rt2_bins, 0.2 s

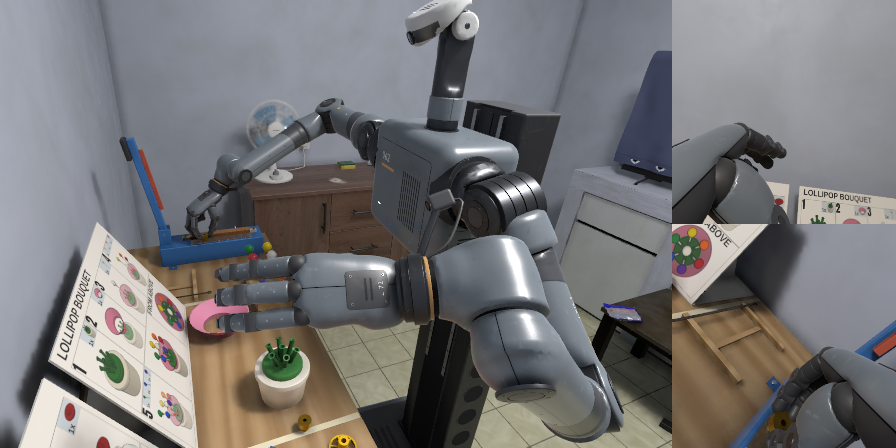R 522 -452 869, -1 0 -100, 96 30 -1, 15, tips 16 31 123, 25 62 124, 6 62 124, -13 40 60. L 442 318 1174, 44 -73 -52, -89 -30 -33, 96, tips 17 13 122, 29 -106 123, 6 -107 125, -18 -107 121. Base. Camera 506 667 1415, -31 -85 -42, -95 32 5

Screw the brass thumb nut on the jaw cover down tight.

0 128 128 129 129 128 99 255 129 130 127 128 127 127 128 127 127 128 129 127 128 128 128 128 128 128 0 128 128 128 128 128 128 128 128 128 128 128 128 128 128 128
